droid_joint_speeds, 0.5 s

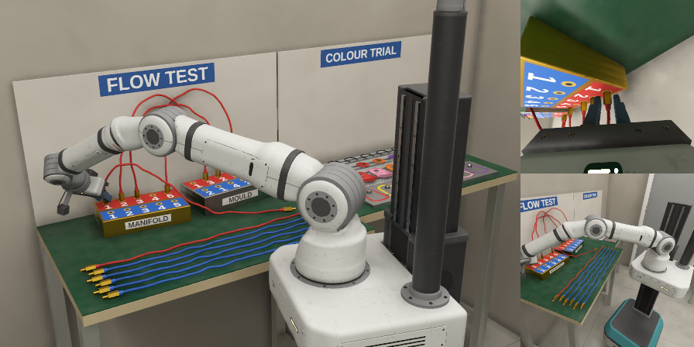R joints 41 72 46 -54 68 109, 523 -619 874, -43 -62 -65, 82 -57 1, 22. Torso joints 501. Base. Camera 451 1033 1532, -22 -91 -35, -97 24 -2

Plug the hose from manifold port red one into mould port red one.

[-0.09, -0.05, 0.07, 0.03, 0.05, 0.05, 0.81, 0.000, 0.000, 0.000, 0.000]
